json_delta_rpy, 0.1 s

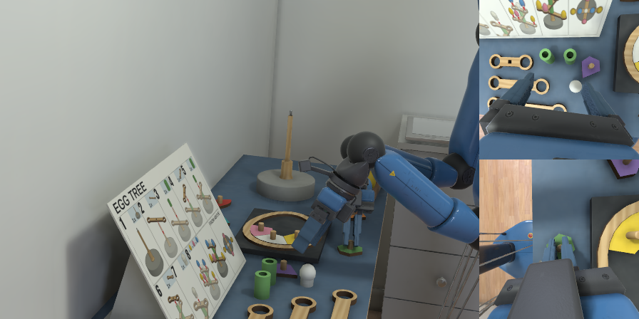R 372 109 30, -8 49 -87, 99 16 0, 12. L 445 347 113, 44 16 -88, -10 -97 -23, 94. Base. Camera 264 1714 686, 23 -93 -28, -97 -25 5

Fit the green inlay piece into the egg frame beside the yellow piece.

{"right": {"position": {"x": 0.0, "y": 0.0, "z": 3.4}, "grip": 0.00}}
